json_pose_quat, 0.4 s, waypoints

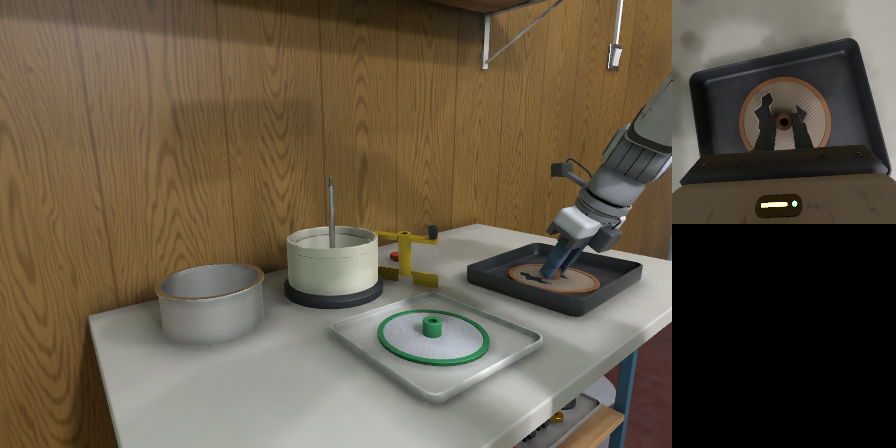R 331 -317 25, 45 -14 -88, -29 -96 0, 22. Camera 136 413 262, 68 -70 -22, -72 -69 -3
{"arm": {"position": [0.331, -0.317, 0.025], "rotation": [0.035, 0.960, -0.142, 0.238], "gripper": 0.022}}

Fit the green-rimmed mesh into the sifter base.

{"arm": {"position": [0.331, -0.317, 0.024], "rotation": [0.035, 0.960, -0.142, 0.237], "gripper": 0.044}}
